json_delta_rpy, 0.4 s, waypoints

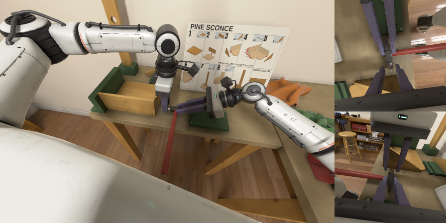R 454 80 36, -15 85 -50, 99 17 0, 20. L 445 144 40, 0 3 -100, -99 -16 0, 35. Base. Head 20 52. Camera 141 26 417, 58 21 -79, 34 -94 0

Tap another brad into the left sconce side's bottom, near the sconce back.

{"right": {"position": {"x": 6.1, "y": -41.5, "z": 20.9}, "rotation": {"roll": -0.2, "pitch": 0.6, "yaw": 0.5}, "grip": 0.00}, "left": {"position": {"x": -5.7, "y": 5.6, "z": 78.4}, "rotation": {"roll": 0.1, "pitch": -0.1, "yaw": 4.5}, "grip": 0.32}, "base": {"forward": -0.1, "left": 0.1, "turn_left": 0.0}, "head": {"pan": -0.1, "tilt": 0.0}}
